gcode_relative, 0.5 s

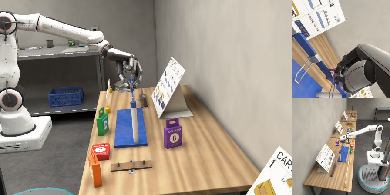R 649 -57 240, 9 -55 -83, 99 -3 13, 6, tips 22 53 176, 34 80 178, 10 82 177, -15 60 80, -31 60 73. Base. Camera 607 -1439 616, 8 95 -31, 99 -10 -5

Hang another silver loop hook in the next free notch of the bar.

G91 G1 X2.6 Y-0.5 Z-12.2 A0.1 B-0.5 C0.0 S0.0
M100 (thumb) 1.2 -0.1 0.1
M100 (index) -0.6 -0.9 -0.4
M100 (ring) 0.3 1.6 -0.6
